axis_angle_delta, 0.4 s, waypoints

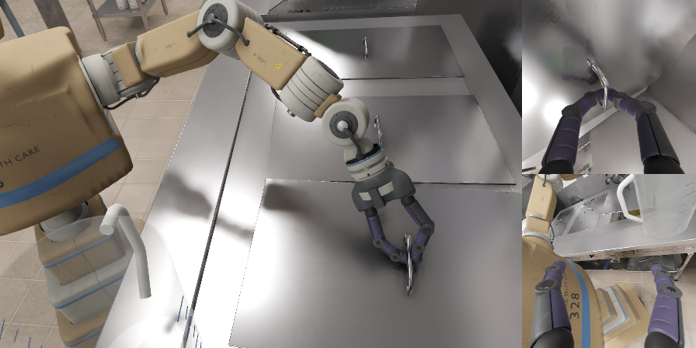R 264 -104 398, 17 85 -50, 80 -41 -43, 126, tips 0 -74 146, 0 74 147. L 653 525 242, 67 8 -74, 52 65 55, 0, tips 0 3 144, 0 -9 147. Camera 851 197 778, -65 29 -70, 49 86 -10

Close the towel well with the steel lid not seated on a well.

right position: 0.0 0.0 0.0; rotation: 0.74 -0.52 0.43 0.1
left position: 0.8 -0.5 -2.8; rotation: -0.16 -0.16 -0.97 1.9; thumb: 0.0 -0.4 -0.2; index: 0.0 1.5 -0.7
